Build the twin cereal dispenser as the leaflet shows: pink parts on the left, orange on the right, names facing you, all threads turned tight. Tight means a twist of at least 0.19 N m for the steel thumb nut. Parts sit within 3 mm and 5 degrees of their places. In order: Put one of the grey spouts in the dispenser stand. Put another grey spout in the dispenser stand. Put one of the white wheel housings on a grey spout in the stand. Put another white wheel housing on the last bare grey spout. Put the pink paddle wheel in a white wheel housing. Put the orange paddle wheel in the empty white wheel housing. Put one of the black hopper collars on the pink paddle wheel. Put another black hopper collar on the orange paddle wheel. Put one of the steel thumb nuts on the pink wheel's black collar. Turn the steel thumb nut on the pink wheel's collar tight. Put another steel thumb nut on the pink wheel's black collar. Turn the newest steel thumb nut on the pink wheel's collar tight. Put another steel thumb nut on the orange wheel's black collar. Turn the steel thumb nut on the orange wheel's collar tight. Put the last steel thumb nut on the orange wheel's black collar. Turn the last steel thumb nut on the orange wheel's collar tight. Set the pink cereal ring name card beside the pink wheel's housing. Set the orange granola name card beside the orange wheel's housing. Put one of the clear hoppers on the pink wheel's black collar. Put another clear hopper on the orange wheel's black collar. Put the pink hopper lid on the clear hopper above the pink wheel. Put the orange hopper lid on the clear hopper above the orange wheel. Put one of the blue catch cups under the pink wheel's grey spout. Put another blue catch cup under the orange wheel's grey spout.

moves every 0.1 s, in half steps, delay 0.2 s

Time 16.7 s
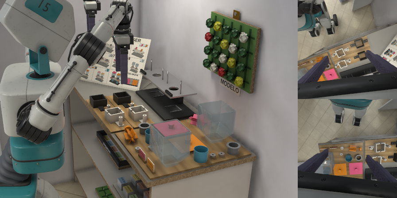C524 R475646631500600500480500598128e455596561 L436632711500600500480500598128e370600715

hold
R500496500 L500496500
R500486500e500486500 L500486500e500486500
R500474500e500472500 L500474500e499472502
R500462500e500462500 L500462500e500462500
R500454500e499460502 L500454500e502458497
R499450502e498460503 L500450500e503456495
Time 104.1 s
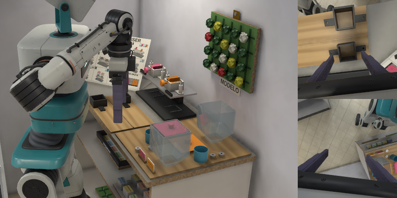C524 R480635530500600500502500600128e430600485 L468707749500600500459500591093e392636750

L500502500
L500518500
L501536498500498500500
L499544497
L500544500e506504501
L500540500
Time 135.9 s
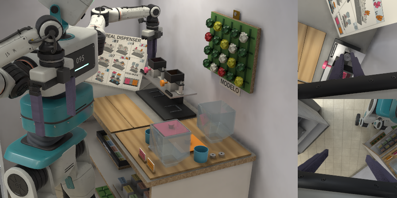C524 R437635508500600500543500590128e373600487 L505681786500600500566500575022e442614745

L500502500500602500500
L500502500500602500500
L500502500500600500500
L500502500499600502500
L500502500499594502510
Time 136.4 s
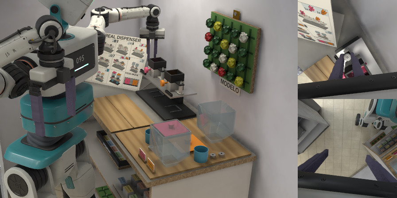C524 R437635508500600500543500590128e373600487 L505681786500600500599500487022e442615745

L500502500500558500500
L501502498500520500500
hold
L500500500500492500500e503506502
L499498502500456500500e502506501
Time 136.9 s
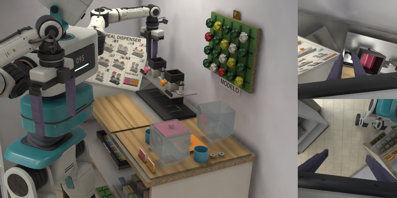C524 R437635508500600500543500590128e373600487 L505681786500600500571500429032e442616745

L499498502500418500500
L500498500500402500500
L501498498500398500500
L502498501500398500500
L502498501500398500500
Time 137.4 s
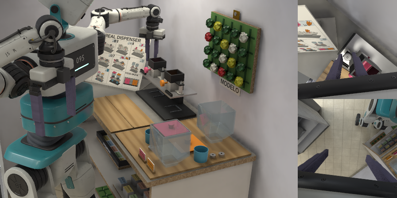C524 R437635508500600500543500590128e373600487 L505681786499600500597501474032e442616745

L500500500500398500500
L500500500500398500500
L500500500502398501500
L500500500502400501500
L498500499500400500500
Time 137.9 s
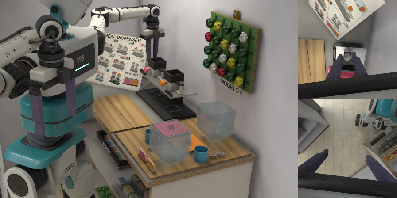C524 R437635508500600500543500590128e373600487 L505681786500600500575500567032e443615745

L497500501500398500500
L500500500500398500500
L502500501500398500500
L502500501500400500500
L500500500500400500500e498502499
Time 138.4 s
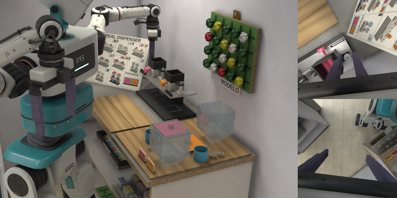C524 R437635508500600500543500590128e373600487 L505681786499600500486500599032e443613745

L500500500500398500500
L500500500500398500500
L500500500500398500500
L498500499500398500500
L498500499500400500500
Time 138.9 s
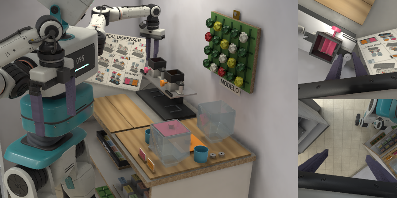C524 R437635508500600500543500590128e373600487 L505680786499600500410500544032e443613745

L500500500500400500500
L500500500500398500500
L500500500502398501500
L500500500502398501500
L500500500501398498500
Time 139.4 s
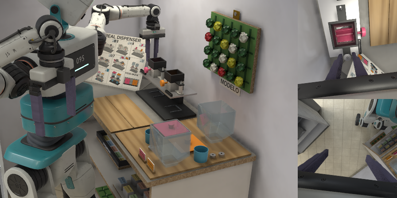C524 R437635508500600500543500590128e373600487 L505680786500600499414499449032e443611744

L500500500501400498500
L500500500500406500500
L500500500500442500500
hold
L500500500500498500500
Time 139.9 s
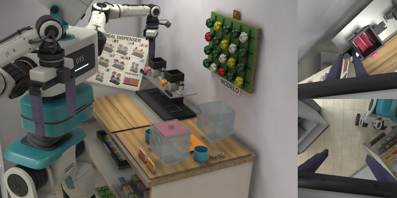C524 R437635508500600500543500590128e373600487 L505680786499600500492500400032e443609744

L500500500500500500468
hold
hold
hold
hold
hold
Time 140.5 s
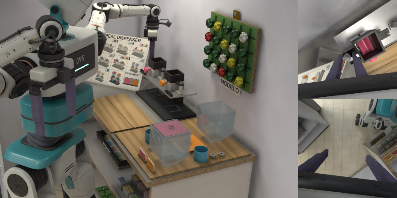C524 R437635508500600500543500590128e373600487 L505681786499600500500500400026e443609744

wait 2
L498500499500544500500
L500500500500588500500
L500500500500600500500
L500500500500600500500
L500500500500602500500
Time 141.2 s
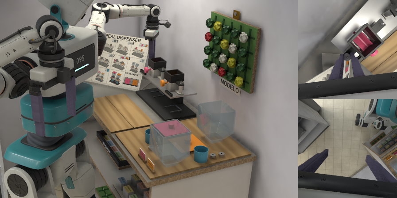C524 R437635508500600500543500590128e373600487 L505681786500600500468500405022e443609744

L500500500499602502500
L500500500499600502500
L500500500500602500500
L500500500499602502500
L500500500499602502500
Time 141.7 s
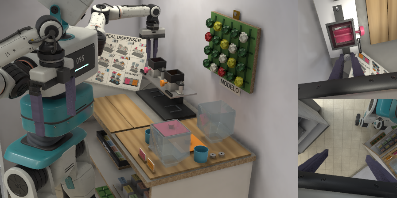C524 R437635508500600500543500590128e373600487 L505681786500600500404500474022e443611744

L500500500500602500500
L500500500500600500500
L500500500500600500500
L500500500499602502500
L500500500499602502500
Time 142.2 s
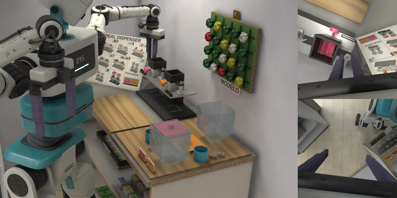C524 R437635508500600500543500590128e373600487 L505681786500600500425500566022e442613744

L501500498500602500500
L501500498500602500500
L501500498500602500500
L501500498498602499500
L501500498498602499500
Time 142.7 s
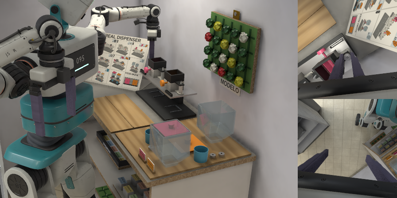C524 R437635508500600500543500590128e373600487 L505681786500600500513500599022e442614745

L501500498500602500500
L501500498499602502500
L501500498499602502500
L501500498500600500500
L501500498500600500500
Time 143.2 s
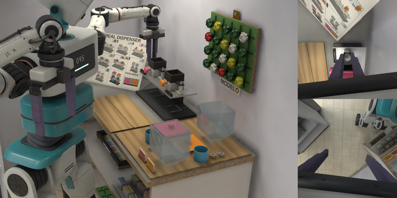C524 R437635508500600500543500590128e373600487 L505681786500600500590500544022e442615745

L501500498500602500500
L499500497499602502500
L499500497499594502510
L499500497497558501500
L499500497500520500500
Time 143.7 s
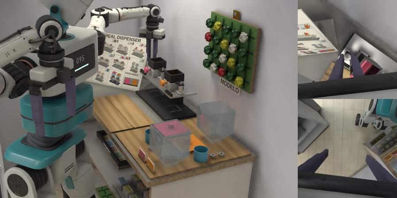C524 R437635508500600500543500590128e373600487 L505681786500600500587500450022e442615745

hold
L499500502
hold
L500500500497492501500
L500500500500456500500e502506501
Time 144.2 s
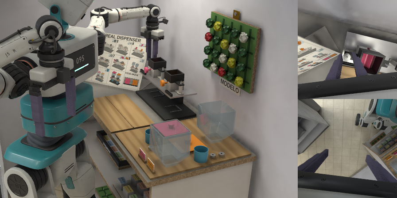C524 R437635508500600500543500590128e373600487 L505681785500600501571501429032e442616745

L500500500500418500500
L500500500500402500500
L500500500500398500500
L500500500500398500500
L500500500502398501500
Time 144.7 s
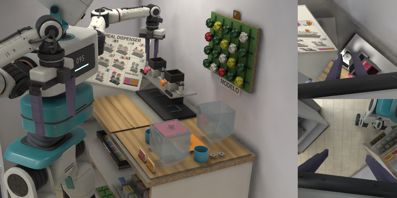C524 R437635508500600500543500590128e373600487 L505681786500600500597500475032e442616745

L500500500502400501500
L500500500500400500500
L500500500500398500500
L500500500500398500500
L500500500500398500500
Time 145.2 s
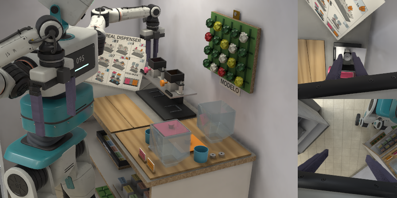C524 R437635508500600500543500590128e373600487 L505681786499600500575500566032e443615745

L500498500500398500500
L500500500500400500500
L500500500500400500500e502502501
L499500502500398500500
L500500500500398500500
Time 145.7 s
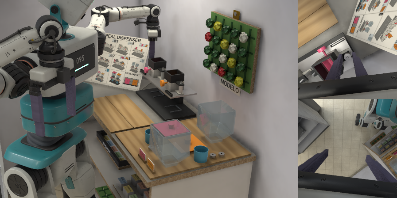C524 R437635508500600500543500590128e373600487 L505681786500600500487500599032e443613745

L500500500500398500500
L500500500500398500500
L500500500500400500500
L500500500500400500500
L500500500500398500500
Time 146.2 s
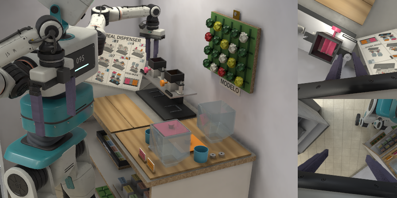C524 R437635508500600500543500590128e373600487 L505681786500600500410500543032e443613745

L500500500500398500500
L500500500500398500500
L500500500500398500500
L500500500502400501500
L500500500502400501500
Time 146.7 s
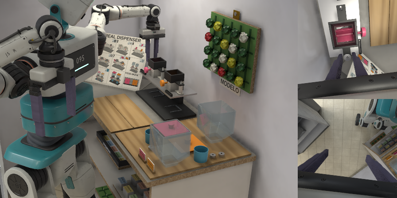C524 R437635508500600500543500590128e373600487 L505681786500600500414499449032e443611744

L500500500500398500500e498500499
L500500500501406498500
L500500500500442500500
L498500499500480500500
L501500498
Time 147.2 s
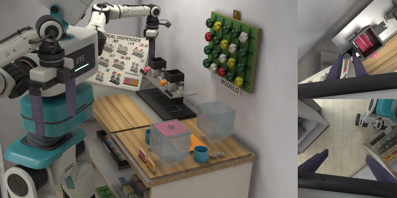C524 R437635508500600500543500590128e373600487 L505681786500600500492500400032e443610744

L500500500500502500468
hold
L500500500500500500500
hold
hold
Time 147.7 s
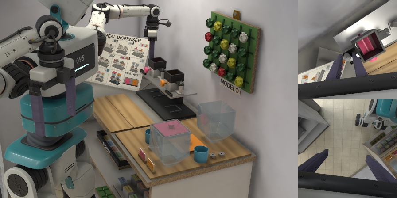C524 R437635508500600500543500590128e373600487 L505681786499600500500500400032e443610744

hold
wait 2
L500500500500544500500
L500500500500588500500
L500500500500600500500
L500500500500600500500
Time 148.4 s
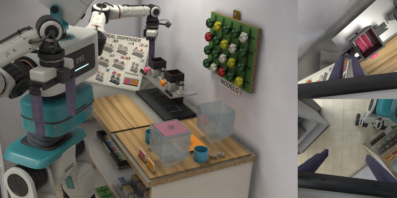C524 R437635508500600500543500590128e373600487 L505681786499600500477500403022e443610744

L500500500498602499500
L500500500498602499500
L500500500500602500500
L501500498500602500500
L501500498500600500500
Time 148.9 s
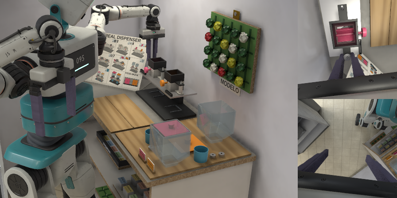C524 R437635508500600500543500590128e373600487 L505681786500600500406500465022e443612744

L500500500500602500500
L500500500500602500500
L500500500500602500500
L501500498499602502500
L501500498500600500500
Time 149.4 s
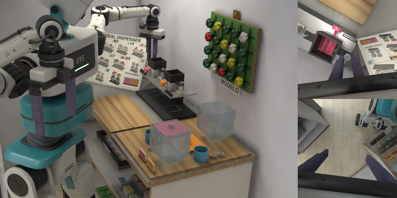C524 R437635508500600500543500590128e373600487 L505681786500600500419500558022e442613745

L500500500500600500500
L500500500500602500500
L500500500500602500500
L500500500500602500500
L500500500500602500500
